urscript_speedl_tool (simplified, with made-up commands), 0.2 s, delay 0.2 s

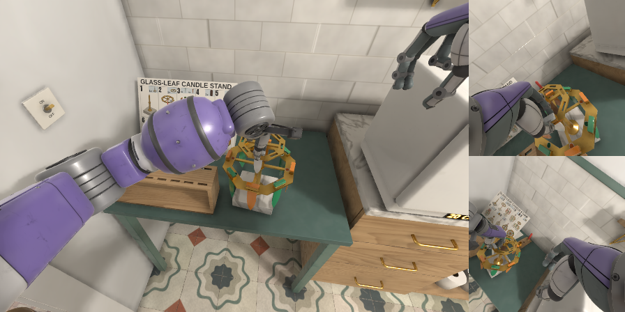R 279 157 299, 0 100 0, -10 0 99, 41, tips 15 19 124, 23 75 125, 7 75 126, -10 40 66. L 64 384 397, 1 100 2, -24 2 -97, 13, tips 14 -33 125, 24 -61 126, 6 -61 126, -10 -43 55. Base. Camera 1400, 0 71 70, 100 0 0

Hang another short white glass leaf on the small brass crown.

right: speedl(in_tool([0.000, 0.000, 0.000, 0.00, 0.00, 0.00]), a=5)
right: rq_move(146)
right: set_thumb([0.000, 0.000, 0.000])
right: set_index([0.000, 0.000, 0.000])
right: set_middle([0.000, 0.000, 0.000])
right: set_ring([0.000, 0.000, 0.000])
left: speedl(in_tool([-0.038, -0.005, -0.091, 0.00, 0.00, -0.04]), a=5)
left: rq_move(182)
left: set_thumb([0.000, 0.000, 0.000])
left: set_index([0.000, 0.000, 0.000])
left: set_middle([0.000, 0.000, 0.000])
left: set_ring([0.000, 0.005, 0.015])
set_base([0.000, 0.000, 0.00])
